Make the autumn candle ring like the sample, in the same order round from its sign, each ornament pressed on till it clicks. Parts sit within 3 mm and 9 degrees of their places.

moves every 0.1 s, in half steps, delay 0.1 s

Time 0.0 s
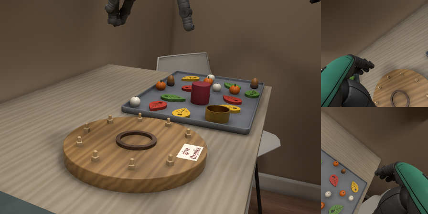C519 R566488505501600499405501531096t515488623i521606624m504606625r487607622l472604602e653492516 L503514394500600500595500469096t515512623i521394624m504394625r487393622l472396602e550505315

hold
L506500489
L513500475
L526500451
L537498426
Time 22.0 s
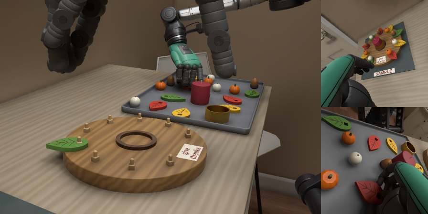C519 R530569494501600499547499412021t516521606i517571607m506543571r490540563l479539557e592498501 L502514316501600500600499492096t515512623i521394624m504394625r487393622l472396602e576496251

R497426477500502500500t501505499i501496500m500500497r500500497l501501498
R496422454m500500497r500500497l500500498
R493430431500504500500m500500497r500500497l500500498
R492446412500506500500t500506499i501493498m500500497l500500498
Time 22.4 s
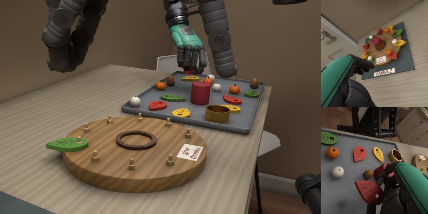C519 R530554486500600500547500412022t517521607i517572608m506543567r490540559l479540554e595495502 L502514315500600500600500492096t515512623i521394624m504394625r487393622l472396602e576496251

R491464404497506499500t500507498i501492497m500500497r500501498l500501498
R490476398497506499500t500508498i501491497m500501498l500501498
R492484395498506501500t500509497i501490496
R491490393498506501500t500510497m500501499r499501499l500501499e476500495
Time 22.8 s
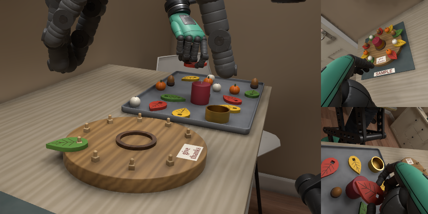C519 R528547466501600500543500410022t517521607i517571608m506544564r491541557l479541552e594494502 L502514315501600500600500492096t515512623i521394624m504394625r487393622l472396602e576496251

R491496393498506501500t501511497i502489496m500501499
R491500393498506501500r499501499
R491504393500506500500r500502499
R491506393500506500500
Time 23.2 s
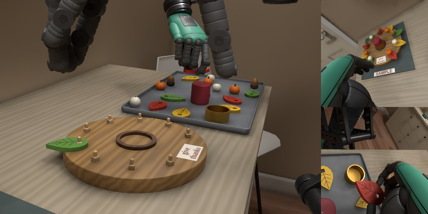C519 R526546443501600500539500408022t517521607i517571607m506545563r490542556l478542551e588495500 L502514315500600500600500492096t515512623i521394624m504394625r487393622l472396602e576496251

R491510393498506501500
R490512396498506501500e446512475
R490514396498506501500e442510470
R492518395498506501500e442514465
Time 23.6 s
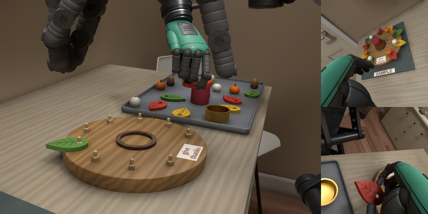C519 R524548421501600501535500406022t517521607i517571607m506545563r490543556l478542551e577498495 L502514315500600500600500492096t515512623i521394624m504394625r487393622l472396602e576496251

R492524397498506501500e442518459
R492526406
R492530417499504503500
R493528440
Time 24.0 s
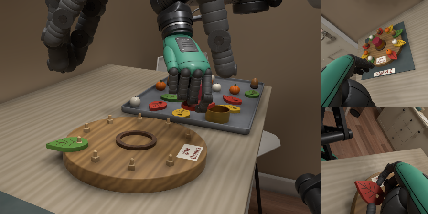C519 R522554399502600500532500405022t517521607i517571607m506545563r490543556l478542551e564502487 L502514315500600500600500492096t515512623i521394624m504394625r487393622l472396602e576496251

R496526465
R498516486500502500500t500510497i501491497
R500506496t500506498i501494498
Rt500505499i501495499
